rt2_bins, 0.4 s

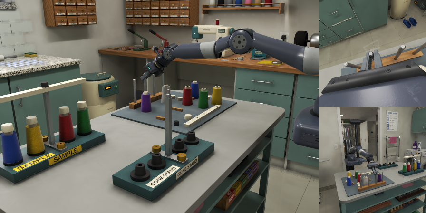R 920 43 949, 77 -3 -64, -4 -100 0, 10. Base. Camera -32 1207 1274, 56 -77 -31, -81 -59 -1

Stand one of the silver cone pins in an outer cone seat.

0 124 133 175 128 128 128 255 128 128 128
